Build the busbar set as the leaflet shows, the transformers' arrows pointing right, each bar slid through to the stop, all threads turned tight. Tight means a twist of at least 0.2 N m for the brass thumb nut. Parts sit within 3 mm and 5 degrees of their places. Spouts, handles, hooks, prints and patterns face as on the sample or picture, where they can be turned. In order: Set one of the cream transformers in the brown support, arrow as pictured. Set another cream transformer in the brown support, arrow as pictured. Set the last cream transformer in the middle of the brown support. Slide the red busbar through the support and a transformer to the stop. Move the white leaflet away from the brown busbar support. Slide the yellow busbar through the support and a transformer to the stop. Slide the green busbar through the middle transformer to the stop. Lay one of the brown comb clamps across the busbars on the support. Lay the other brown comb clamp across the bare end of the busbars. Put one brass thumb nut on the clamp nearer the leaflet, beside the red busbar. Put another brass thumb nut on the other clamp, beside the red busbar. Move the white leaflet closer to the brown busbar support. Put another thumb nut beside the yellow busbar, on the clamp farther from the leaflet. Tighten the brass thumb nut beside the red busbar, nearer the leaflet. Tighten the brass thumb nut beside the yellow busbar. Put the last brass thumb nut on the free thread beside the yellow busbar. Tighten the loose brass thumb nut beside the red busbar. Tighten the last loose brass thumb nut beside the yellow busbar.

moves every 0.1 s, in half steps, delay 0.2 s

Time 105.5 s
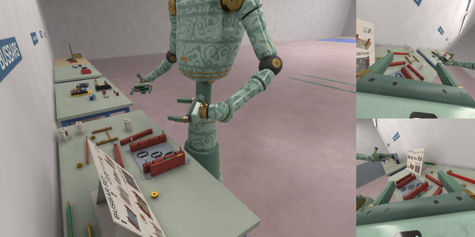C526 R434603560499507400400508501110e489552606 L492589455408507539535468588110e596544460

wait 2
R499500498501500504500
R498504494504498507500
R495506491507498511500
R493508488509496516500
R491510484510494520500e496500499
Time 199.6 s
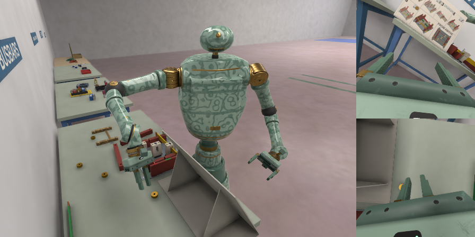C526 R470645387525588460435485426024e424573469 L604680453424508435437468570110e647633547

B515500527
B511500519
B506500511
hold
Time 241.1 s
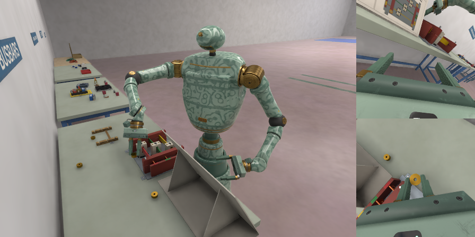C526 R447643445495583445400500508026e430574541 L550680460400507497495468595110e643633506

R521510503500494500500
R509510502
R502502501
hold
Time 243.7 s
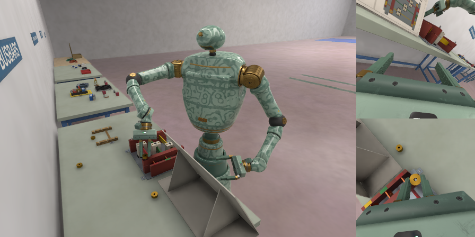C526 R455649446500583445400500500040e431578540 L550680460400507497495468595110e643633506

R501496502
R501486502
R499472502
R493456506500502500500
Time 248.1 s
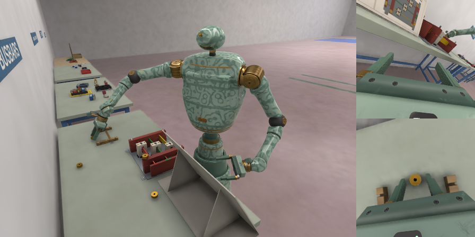C526 R353670533452583471448500585052e422583589 L550680460400507497495468595110e643634506

hold
hold
hold
R500490500
R504478499500498500500
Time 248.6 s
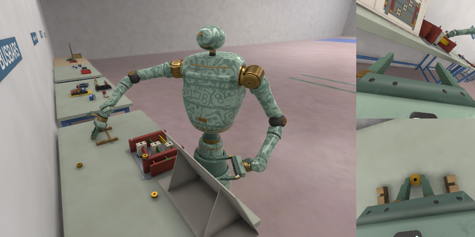C526 R353670532452583471448500585027e422583589 L550680460400507497495468595110e643634506

R516462491500492500500
R537454482500484500500
R562452467500474500500
R580456458499466498500
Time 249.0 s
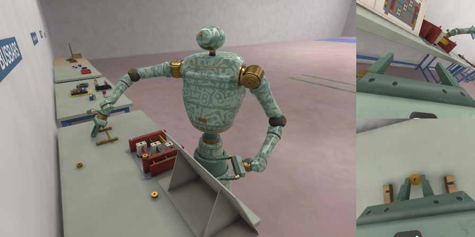C526 R357663530454583468442500582027e422579594 L550680460400507497495468595110e643634506

R591462453499464498500
R596464449499464498500
R596466449500464500500
R596468449500464500500
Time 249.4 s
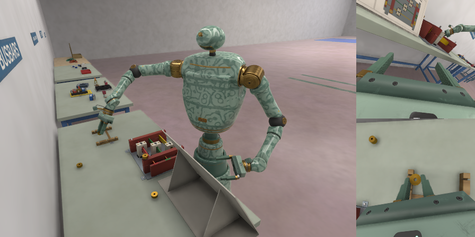C526 R376655520464583457423500564027e424575601 L550680460400507497495468595110e643634506

R598470449499464498500e500490500
R599470451499462498500e498490494
R599472451499462498500e495488491
R601474450499464498500
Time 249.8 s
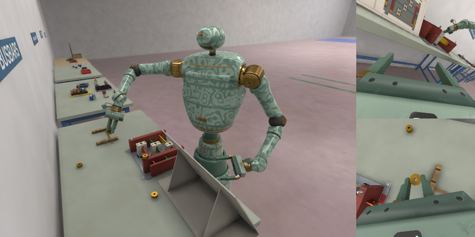C526 R397648509477583449409500541027e424573601 L550680460400507497495468595110e642633506

R599476451500464500500
R595478454500464500500
R586488458499470498500
R568498467499476498500
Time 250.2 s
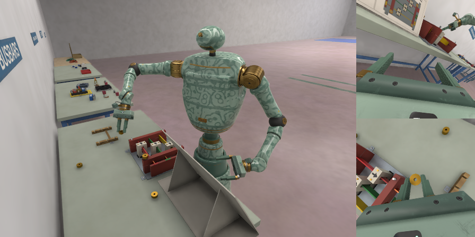C526 R418642498492583445401500514027e422572596 L550680460400507497495468595110e643634506

R544508480500482500500
R522512490500490500500
R508508498
R502502499
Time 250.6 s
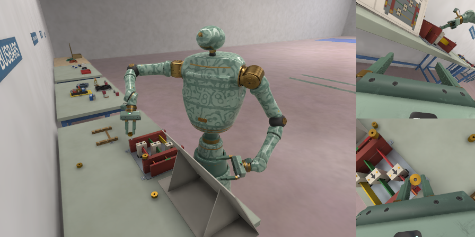C526 R428644493500583444400500501027e421573591 L550680460400507497495468595110e643634506

hold
hold
R501504502500498500500
R501512502
R500514500
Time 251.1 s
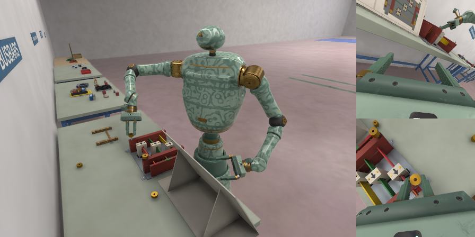C526 R429644492500583444400500500027e421573590 L550680460400507497495468595110e643634506

R500514500
R500512500
R501510502
hold
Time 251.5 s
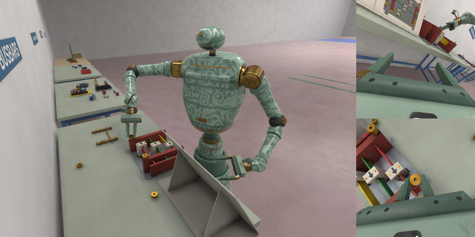C526 R429648492500583444400500500027e421574589 L550680460400507497495468595110e643634506

hold
R500506500500500500514
hold
hold
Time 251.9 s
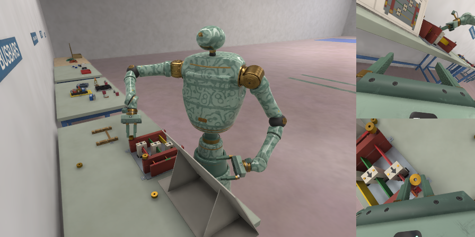C526 R429648493500583444400500500027e421574590 L550680460400507497495468595110e643634506

hold
R501496502
R501484502
R500472500e500482506
